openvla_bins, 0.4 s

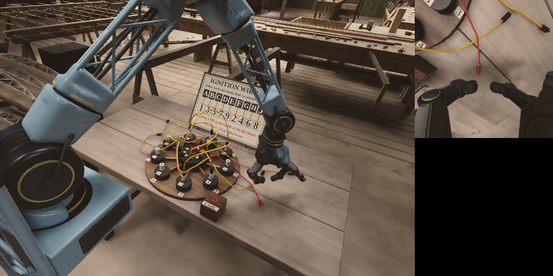R 229 162 921, 2 82 58, 98 -13 15, 23, tips 0 -24 158, 30 125 157, 0 22 160, -30 124 157. Base. Camera 1621, 6 -82 -56

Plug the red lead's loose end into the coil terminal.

126 159 150 128 128 128 39 128 128 128 128 128 128 128 128 128 128 128 128 128 128 128
